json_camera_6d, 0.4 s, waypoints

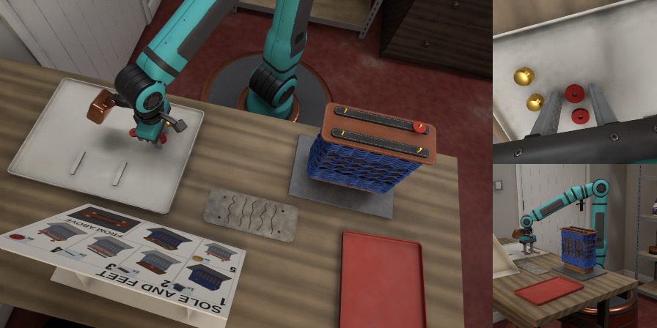R -237 -73 906, -4 40 91, -25 88 -40, 39. Base. Camera 826, 5 -40 -91
{"arm": {"position": [-0.237, -0.073, 0.906], "rotation": [0.967, 0.245, -0.063, -0.249, 0.882, -0.401], "gripper": 0.039}, "base": [0.000, 0.000, 0.000]}

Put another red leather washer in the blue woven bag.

{"arm": {"position": [-0.237, -0.073, 0.906], "rotation": [0.967, 0.245, -0.063, -0.249, 0.882, -0.401], "gripper": 0.000}, "base": [0.000, 0.000, 0.000]}
